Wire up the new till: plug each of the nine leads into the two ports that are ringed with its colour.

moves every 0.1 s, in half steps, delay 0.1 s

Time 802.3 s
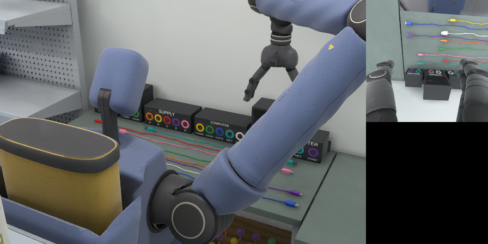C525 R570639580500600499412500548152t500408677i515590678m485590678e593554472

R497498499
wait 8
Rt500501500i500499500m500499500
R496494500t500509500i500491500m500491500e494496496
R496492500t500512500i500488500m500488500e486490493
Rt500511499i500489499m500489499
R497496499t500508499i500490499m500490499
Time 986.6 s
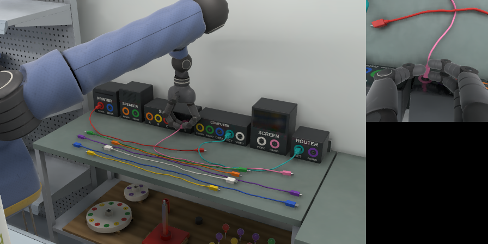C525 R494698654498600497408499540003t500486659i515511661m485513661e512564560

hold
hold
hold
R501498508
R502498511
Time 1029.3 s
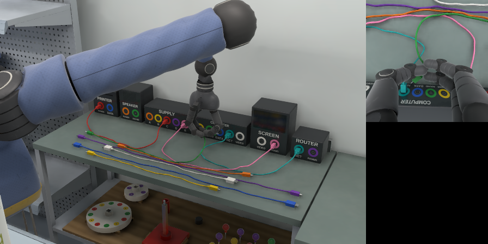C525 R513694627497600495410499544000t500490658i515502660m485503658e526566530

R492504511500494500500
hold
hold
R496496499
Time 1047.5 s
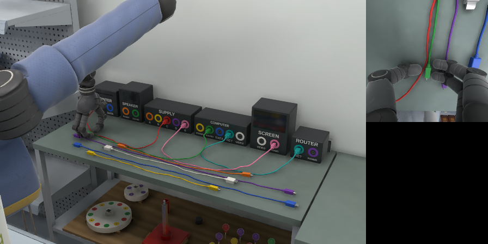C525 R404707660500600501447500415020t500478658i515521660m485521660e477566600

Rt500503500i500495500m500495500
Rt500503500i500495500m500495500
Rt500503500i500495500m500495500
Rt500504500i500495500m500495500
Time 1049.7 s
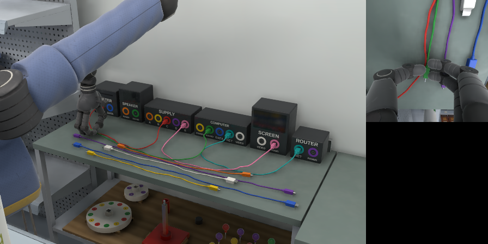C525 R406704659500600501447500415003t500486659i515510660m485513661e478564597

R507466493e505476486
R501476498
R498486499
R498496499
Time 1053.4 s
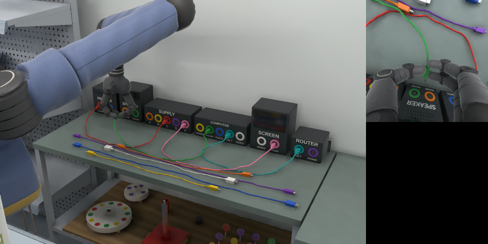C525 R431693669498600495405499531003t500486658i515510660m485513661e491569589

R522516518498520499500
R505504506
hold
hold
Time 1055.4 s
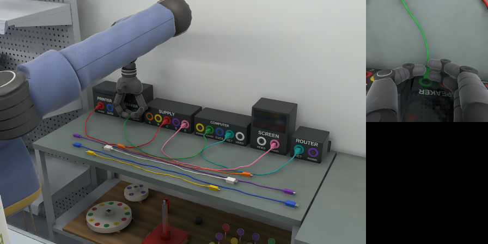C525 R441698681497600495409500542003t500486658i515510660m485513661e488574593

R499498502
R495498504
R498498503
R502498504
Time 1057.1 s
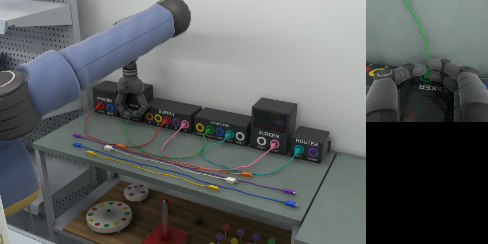C525 R442699684499600498409500541003t500486659i515510660m485513661e488575593

R510496517497502500500
hold
hold
R504496508t500520486i500483489m500480488e490494508
R500496503t500509493i500494494m500491494
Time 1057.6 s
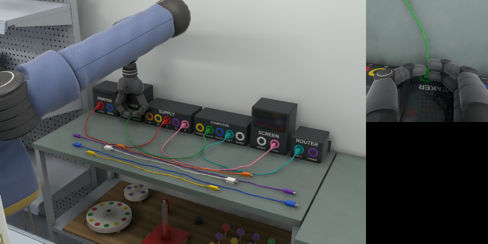C525 R442699684499600499409500541003t500486659i515510660m485513661e488575593

R497496500t500496499i500507499m500504498
R497494498t500491500i500511500m500508499
R497492498t500489501i500512501m500509500
R496488499t500493501i500507501m500508500
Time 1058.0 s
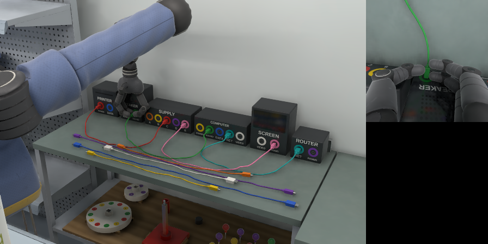C525 R442699684499600499409499541011t500483658i515515659m485517660e488574593

R496480499t500498500
R497470498m500503500
R499454487499506502500m500501500
R503440475499510502500m500499500e509454477
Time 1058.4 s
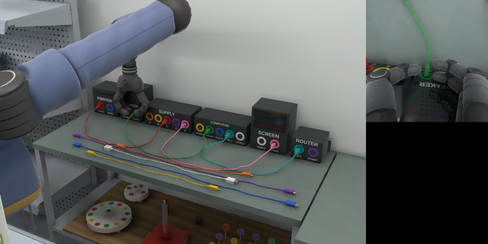C525 R442695683499600498409500542024t500476658i515522660m485525660e488572592

R513436460500512500500m500498500e508430467
R526440452500516500500m500497500e524444456
R547462440500520500500e547480443
R570486432500522500500e564500430
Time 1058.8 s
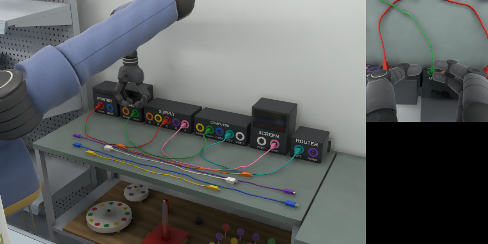C525 R445683676499600499413500550024t500476658i515522660m485523660e491560584

R579498426499522502500e564506425
R579498426497524500500e561504423
R576498426498524499500e557506422
R576498426498522499500e556510420
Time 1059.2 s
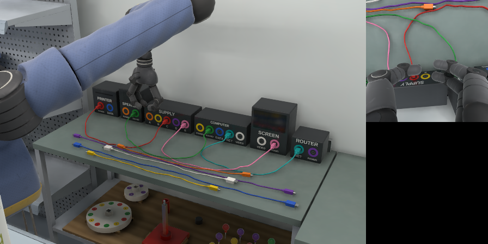C525 R461682661498600499423499563023t500476658i515522660m485522660e505559568

R577498425500522500500e554510416
R579498426500524500500e547508418
R579498426498524499500e544508416
R578496427498524499500e540508415
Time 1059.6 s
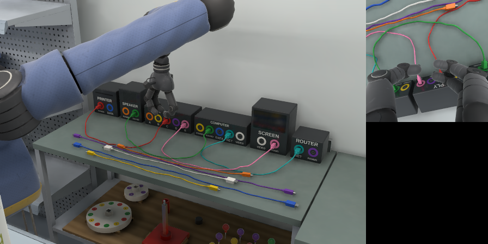C525 R478682645498600500435499576023t500476658i515522660m485522660e517560549

R578496427498524499500e538512414
R576496426498522499500e533510414
R576498426500522497500e530508411
R578498427501524498500e526512413
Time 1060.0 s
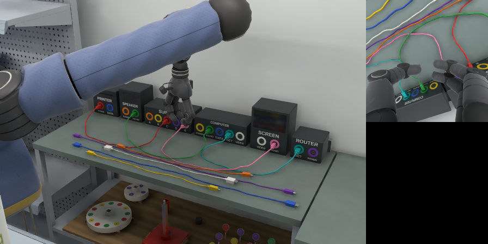C525 R495682629498600499449500586023t500476658i515522660m485522660e525562530

R578498427500524500500e523514414
R578498427498522499500e520514419
R578496427498522499500e517514419
R576496426498524499500e514512417
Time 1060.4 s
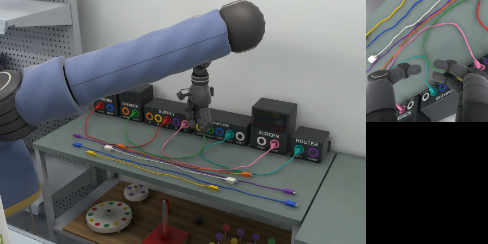C525 R512682614498600500464499593023t500476658i515522660m485522660e530564511

R576498426500524497500
R576498426500524497500
R578504427498524499500e507520427
R576516429498524499500e506526431
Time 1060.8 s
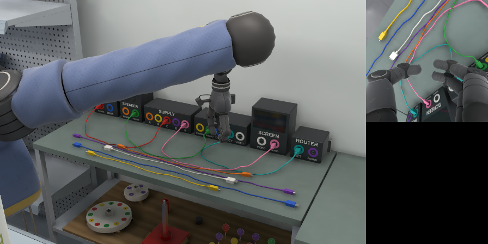C525 R529682598499600500481499598023t500476658i515522660m485522660e532567493

R566538436500526497500e506532446
R557560442500526497500e506540456
R546566454500524497500e507542466
R535562464500520497500e506538477
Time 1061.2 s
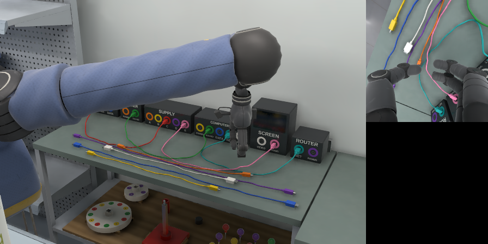C525 R544690584500600500499500600023t500476658i515522660m485522660e533572481

R518536481500512500500
hold
R497494500
R496494499
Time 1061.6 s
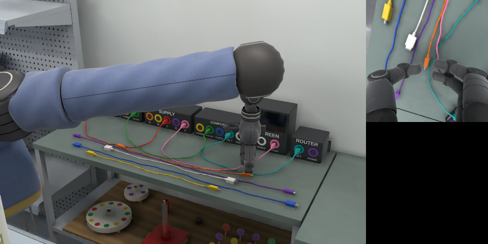C525 R549699579499600500509500600023t500476658i515522660m485522660e534577478

hold
hold
R487510501501512498500
R480522501501522498500
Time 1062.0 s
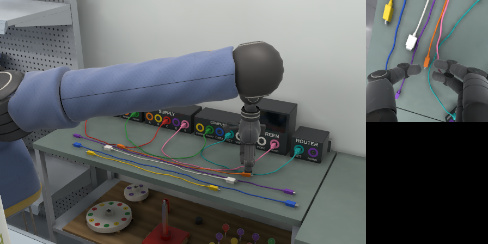C525 R549699579500600500509500600023t500476658i515522660m485522660e534577477

R480526501500520500500
R487524501500512500500
R493522500
R496518499500502500500
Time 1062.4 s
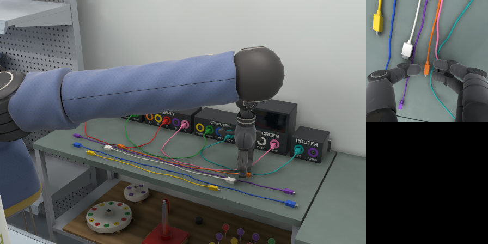C525 R546704579500600500522500598023t500476658i515522660m485522660e534581478

R496510499
Ri500499500
hold
Ri500500501
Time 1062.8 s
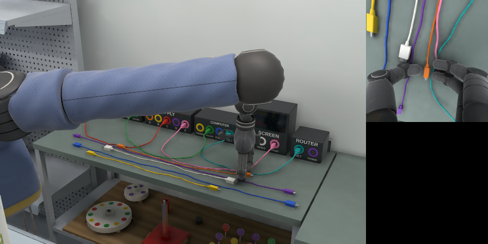C525 R546707579500600500523500597023t500476658i515522659m485522660e535582478

R498500499t500504500i500497501m500496500
Rt500505500i500496501
Rm500495500
Rt500503500i500496501m500495500
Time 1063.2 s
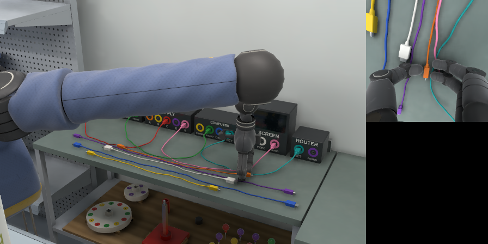C525 R546707579500600501523499597016t500480658i515519659m485519660e535582478

Rt500503500i500496501m500495500
Rt500503500i500496501m500495500
Rt500503500i500501501m500495500
Rt500499500i500501501m500499500
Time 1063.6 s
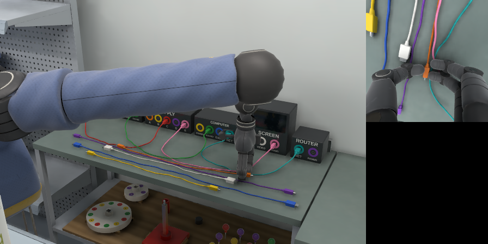C525 R546707579500600501523499597009t500483659i515516659m485513660e535582478

Rt500508495i500493497m500493496
Rt500516490i500486494m500487492
Rt500521486i500482491m500482489
Rt500521485i500483491m500481488
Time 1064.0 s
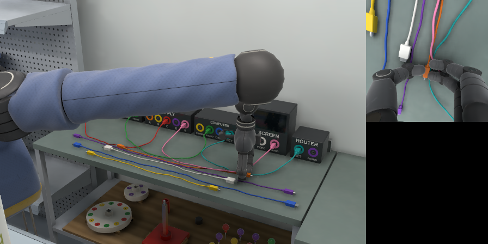C525 R546707579500600500523500597005t500485658i515513658m485513660e535582478

Rt500522485m500480488
hold
Ri500483491
Rm500479488
hold
